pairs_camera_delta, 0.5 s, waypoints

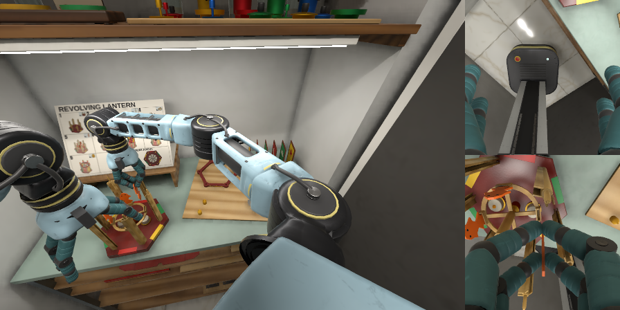R -343 92 586, 4 83 56, 92 -25 29, 0, tips 18 -7 130, 19 6 130, -19 8 131, -19 -7 131. L -263 167 341, 0 78 63, 50 -54 67, 112, tips 19 66 131, 19 -66 131, -19 -66 131, -19 66 131. Base. Head -60 39. Camera 1460, 0 -77 -63

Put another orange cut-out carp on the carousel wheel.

R: position x=-10 y=+44 z=+34 rotation rx=+0.4 ry=-3.1 rz=-1.9 thumb thumb_x=+0 thumb_y=+2 thumb_z=-1 index index_x=+0 index_y=-3 index_z=-1 middle middle_x=+0 middle_y=-5 middle_z=-2 ring ring_x=+0 ring_y=+5 ring_z=-2 | L: position x=+0 y=+0 z=+0 rotation rx=-0.1 ry=+0.0 rz=+0.0 | base forward=+0 left=+0 turn_left=+0.0 | head pan=+0.1 tilt=+0.1
